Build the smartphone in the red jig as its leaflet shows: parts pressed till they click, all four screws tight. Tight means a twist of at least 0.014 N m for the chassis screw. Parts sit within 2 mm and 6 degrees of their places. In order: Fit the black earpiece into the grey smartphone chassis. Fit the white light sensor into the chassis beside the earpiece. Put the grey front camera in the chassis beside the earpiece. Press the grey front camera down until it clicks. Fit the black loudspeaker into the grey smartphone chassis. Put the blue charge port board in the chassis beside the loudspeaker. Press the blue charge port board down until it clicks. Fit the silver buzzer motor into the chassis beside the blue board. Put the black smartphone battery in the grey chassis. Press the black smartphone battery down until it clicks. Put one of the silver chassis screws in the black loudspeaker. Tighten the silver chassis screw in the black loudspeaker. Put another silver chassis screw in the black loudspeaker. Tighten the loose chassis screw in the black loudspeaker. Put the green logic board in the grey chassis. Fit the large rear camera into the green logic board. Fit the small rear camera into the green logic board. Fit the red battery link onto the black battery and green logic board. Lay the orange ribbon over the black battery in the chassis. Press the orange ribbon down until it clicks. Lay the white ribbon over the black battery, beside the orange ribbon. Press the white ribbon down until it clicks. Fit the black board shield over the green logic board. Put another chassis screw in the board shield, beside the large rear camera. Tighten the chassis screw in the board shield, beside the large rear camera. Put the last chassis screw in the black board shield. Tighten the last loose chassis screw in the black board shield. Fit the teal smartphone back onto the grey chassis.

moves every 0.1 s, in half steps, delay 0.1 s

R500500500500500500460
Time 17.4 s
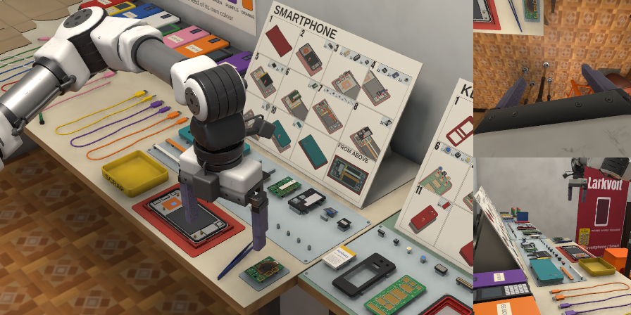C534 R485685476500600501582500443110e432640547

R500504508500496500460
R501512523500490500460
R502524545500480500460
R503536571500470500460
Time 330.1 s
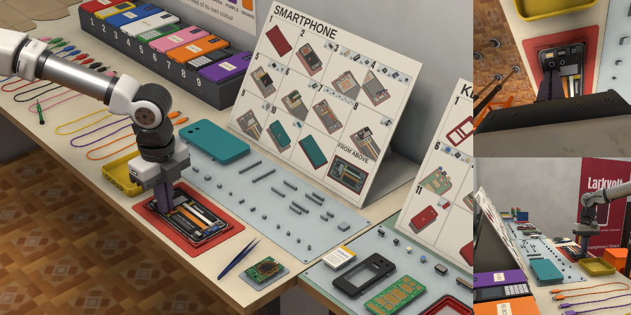C534 R453735556502600502580498560003e367645563

R494502497500618500500
R493502499501618501500
R494504500501618501500
R494504500500594500500
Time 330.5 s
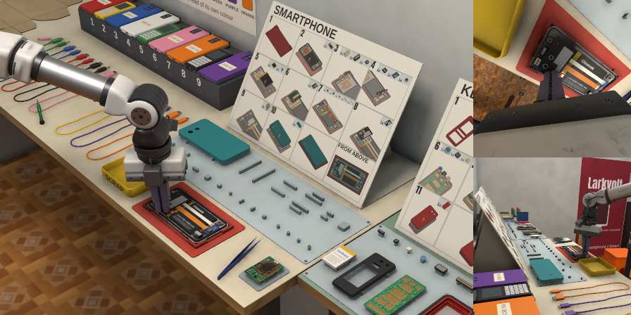C534 R451735555502600501599498483003e365646563

R497502500500550500500
hold
hold
R501502499500500500510
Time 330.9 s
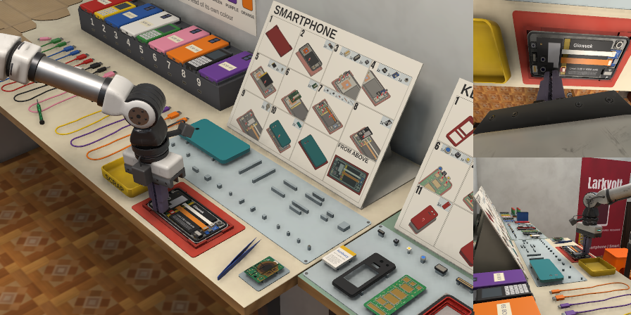C534 R450735556502600501583499444003e364647563

R501502499499500499505
hold
hold
R499502501499492501497
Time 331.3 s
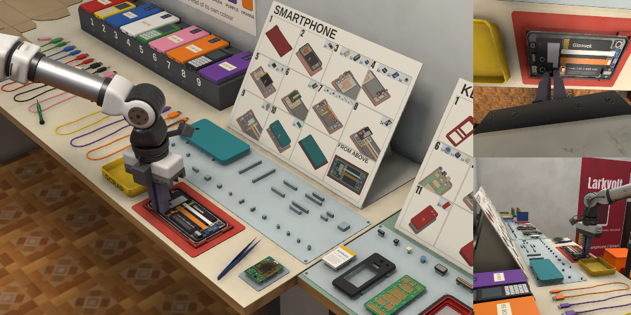C534 R451735555503600501583498444013e364647563

R504502498499454501500
R507500498500412500500
R507498498499388499500
R507498498499382499500
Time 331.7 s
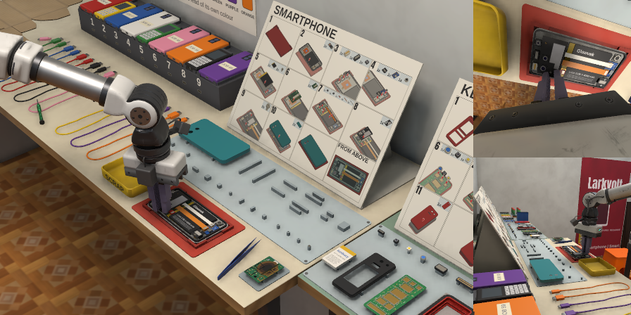C534 R451735555502600501595499470010e365646563

R509498502499382499500
R507498504499382499500
R506498505499382499500
R505500507499384499503
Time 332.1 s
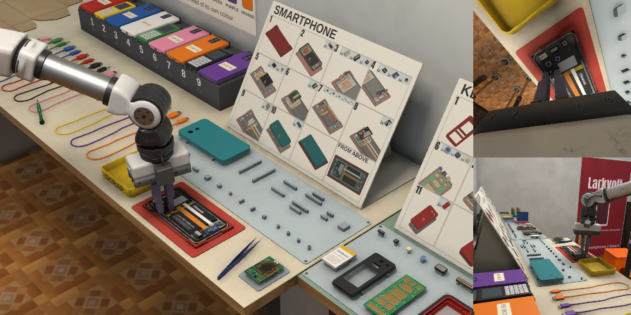C534 R453734556502600502588498548010e367645563

R505504507499384499500
R502506507499390499500
R502504504499428499497
R500502503500470500497
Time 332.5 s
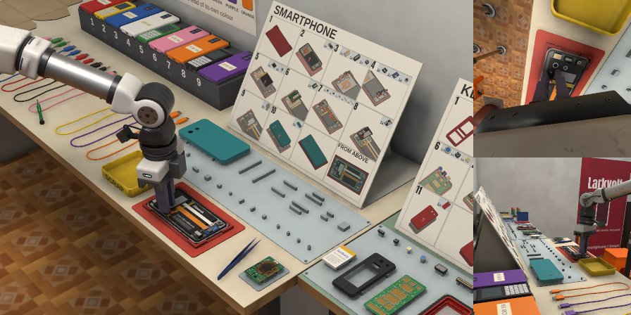C534 R453735557500600502519498598013e369643563

R501502501
hold
hold
hold
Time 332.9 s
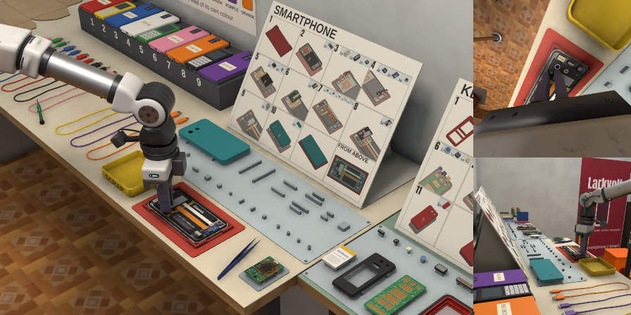C534 R453735557500600502514498599010e370643563

hold
R500502500500500500497
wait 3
R501502501500500500497
hold
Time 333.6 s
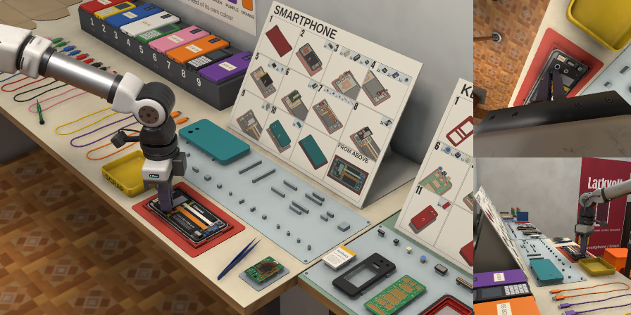C534 R453735557500600502513498599005e370643563

hold
hold
hold
R500502500501502499507
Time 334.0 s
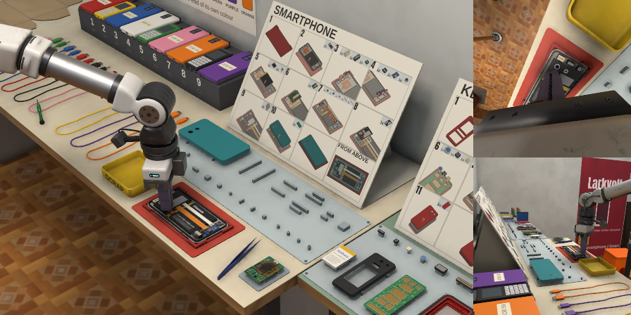C534 R453735557500600502513498599003e370643563

R500502500501526499500
R498502496500568500500
R498502493501602501500
R497502494501616501500
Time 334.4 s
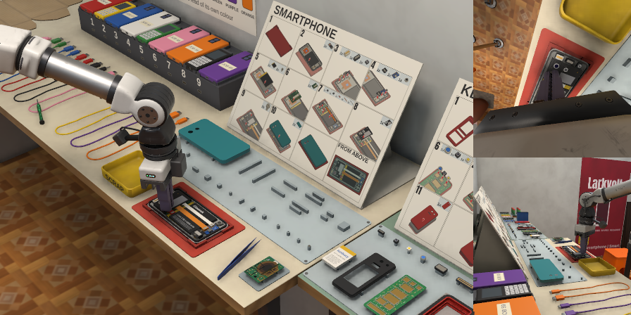C534 R453735557501600502532498595003e369644563

R495502493501620501500
R494502495501620501500
R493502496501618501500
R493502499500618500500
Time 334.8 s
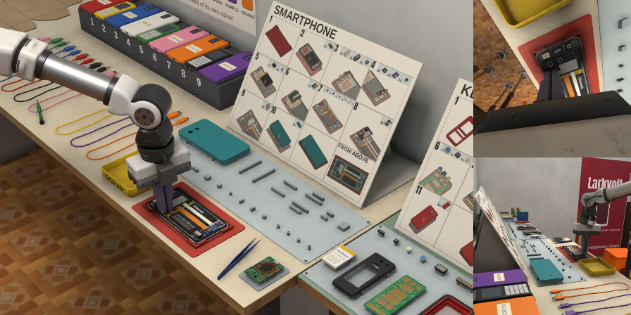C534 R452735556502600502590498543003e367645563

R493502499500618500500
R493502502501618501500
R494504500501594501500
R497502500500550500500
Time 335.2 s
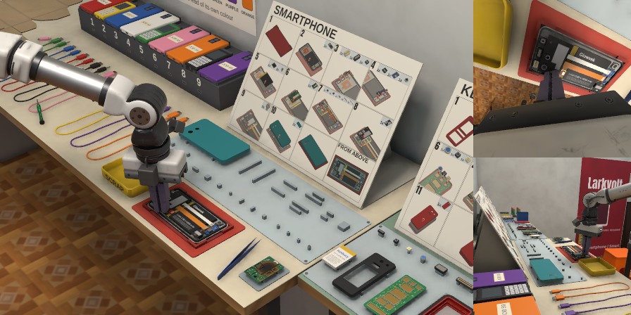C534 R451735556502600501589498455003e365646563

hold
hold
hold
R501502499500500500510
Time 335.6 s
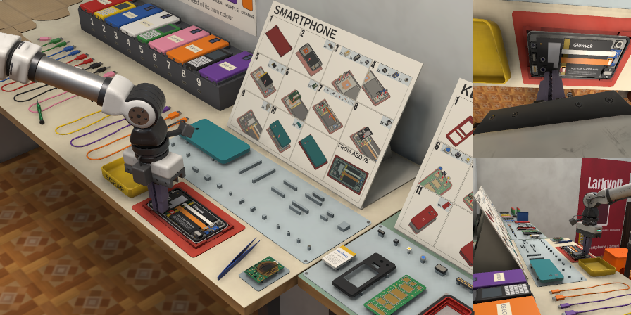C534 R450735556502600501583498444003e364647563

R501502499500500500505
hold
hold
R501502499499474499500
R503500500499432499497
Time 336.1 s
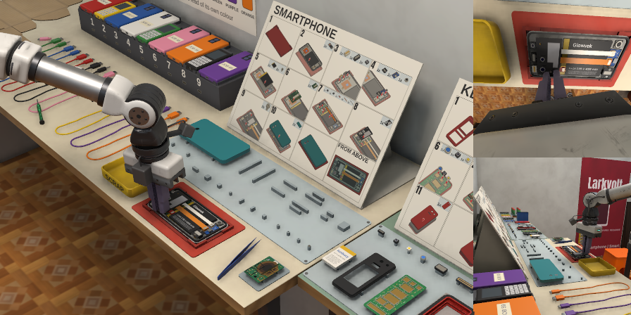C534 R451735555502600501583498444013e364647563

R506500500497398500500
R507498498497384500500
R508498500499382499500
R509498502500382500500
